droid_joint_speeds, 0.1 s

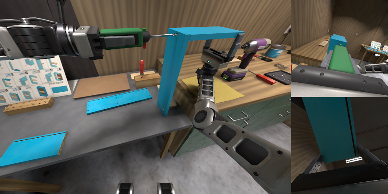R joints 53 -3 36 49 146 -91 -49, 555 -301 380, -5 11 99, -95 -30 -1, 105. L joints -56 119 63 121 28 16 -103, 433 49 393, 32 -95 -3, -95 -32 2, 42. Torso joints 387. Base. Head 0 44. Camera 123 0 464, 72 0 -70, 0 -100 0

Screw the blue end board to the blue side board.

[0.00, 0.00, 0.00, 0.01, 0.00, 0.00, 0.00, 0.14, -0.04, 0.03, 0.04, 0.00, 0.02, -0.04, -0.02, 0.71, 0.000, 0.000, 0.000, 0.00, 0.00, 0.00]
